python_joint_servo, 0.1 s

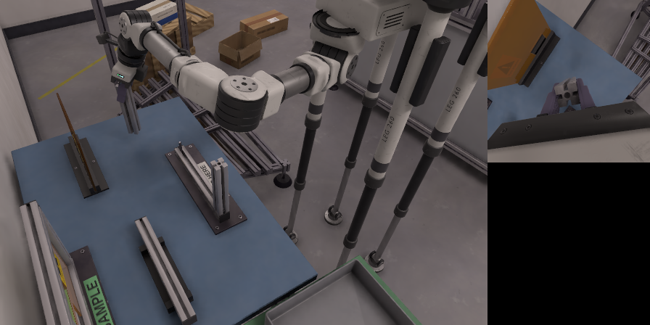R joints -25 100 84 106 -87 -78 137, 717 -289 189, 27 -23 -94, -65 -76 0, 30. Torso joints 678. Base. Camera 867 624 823, -35 -59 -72, -87 50 1
arm.servo_j([-0.428, 1.738, 1.465, 1.856, -1.517, -1.354, 2.391])
arm.gripper.move(0.030)
torso.move(0.678)
base.move(0.000, 0.000, 0.000)

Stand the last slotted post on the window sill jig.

arm.servo_j([-0.491, 1.808, 1.410, 1.944, -1.554, -1.420, 2.175])
arm.gripper.move(0.000)
torso.move(0.677)
